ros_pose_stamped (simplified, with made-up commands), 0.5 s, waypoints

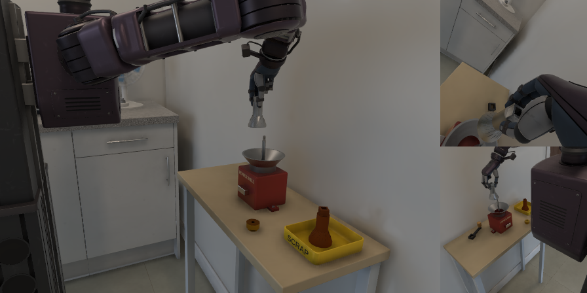R 468 -71 273, 0 1 -100, 22 98 1, 17, tips 13 24 104, 20 54 105, 4 55 105, -9 35 47, -18 35 43. Base. Camera 42 -771 386, 40 87 -28, 91 -41 1
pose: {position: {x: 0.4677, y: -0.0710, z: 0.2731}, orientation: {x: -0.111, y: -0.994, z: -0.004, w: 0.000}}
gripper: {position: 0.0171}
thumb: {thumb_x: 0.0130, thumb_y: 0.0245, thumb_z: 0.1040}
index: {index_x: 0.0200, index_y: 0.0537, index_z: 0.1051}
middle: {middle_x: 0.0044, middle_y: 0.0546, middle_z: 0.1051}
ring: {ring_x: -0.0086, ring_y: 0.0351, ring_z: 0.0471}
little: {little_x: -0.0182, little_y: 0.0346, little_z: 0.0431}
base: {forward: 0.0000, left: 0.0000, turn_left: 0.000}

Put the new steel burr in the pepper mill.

pose: {position: {x: 0.4780, y: -0.0991, z: 0.2631}, orientation: {x: -0.084, y: -0.996, z: -0.001, w: -0.002}}
gripper: {position: 0.0022}
thumb: {thumb_x: 0.0145, thumb_y: 0.0439, thumb_z: 0.0974}
index: {index_x: 0.0184, index_y: 0.0437, index_z: 0.1020}
middle: {middle_x: 0.0044, middle_y: 0.0438, middle_z: 0.1002}
ring: {ring_x: -0.0089, ring_y: 0.0354, ring_z: 0.0468}
little: {little_x: -0.0179, little_y: 0.0347, little_z: 0.0429}
base: {forward: -0.0001, left: -0.0001, turn_left: 0.000}
